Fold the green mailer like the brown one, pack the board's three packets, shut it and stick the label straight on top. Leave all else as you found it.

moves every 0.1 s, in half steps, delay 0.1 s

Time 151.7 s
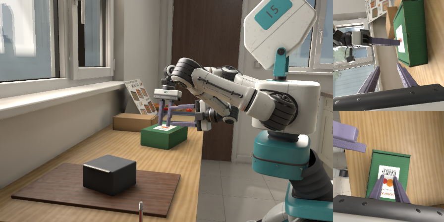C509 R500575588491598481410500544032e580513615 L508557563413514548512599493060e518508490

R484508468
R491516484
R496522494
R500518500
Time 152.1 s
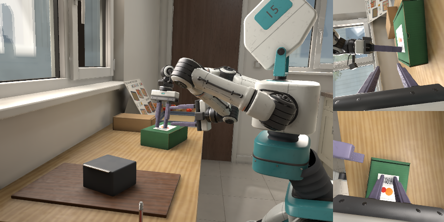C509 R497577582491598481410500544032e577514610 L508557562413514548512599493060e518508490

R500514500
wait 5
L497502501
hold
hold
R500500500
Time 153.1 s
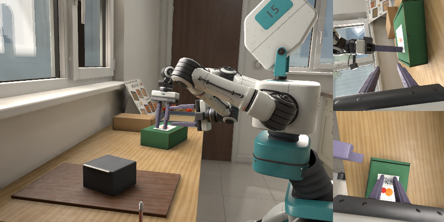C509 R497577582490598482410499544031e577514610 L508557563413514548512599493060e518508490

R503482503499500497529
R511450521
R523424541500500500500
R536432563
